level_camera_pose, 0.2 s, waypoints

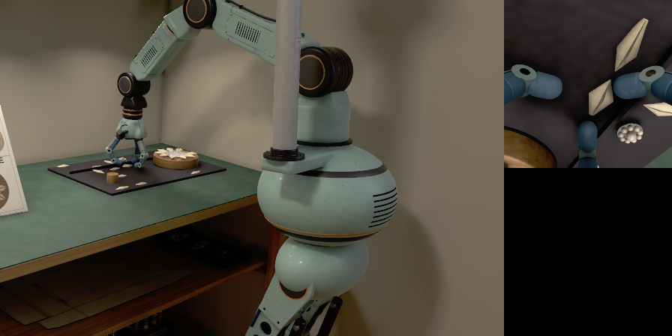R -332 503 1821, -1 100 0, -76 -1 65, 48, tips 0 -32 132, 28 16 132, -28 16 132. Base. Camera 518, 2 25 97, 100 -9 0
R417626705499600500424499565048t500500500i500500500m500500500 B500500500

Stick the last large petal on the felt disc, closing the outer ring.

R417627705499600501424499566048t500500501
